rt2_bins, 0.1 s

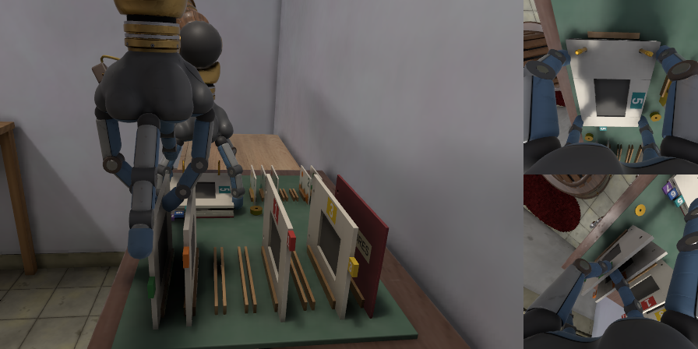R 549 -172 1019, 0 0 -100, 100 0 0, 1, tips 0 -11 178, 145 0 159, 0 10 178, -144 0 159. L 590 114 919, -1 0 -100, 69 73 0, 186, tips 0 107 179, 98 1 180, 2 -99 180, -100 2 180. Base. Camera 613 -627 1217, 13 93 -34, 99 -12 5

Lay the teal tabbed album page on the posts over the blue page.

0 128 128 128 128 128 128 255 128 130 127 126 128 129 128 126 126 130 128 129 128 128 127 128 128 128 32 128 128 128 128 128 128 128 128 128 128 128 128 128 128 128
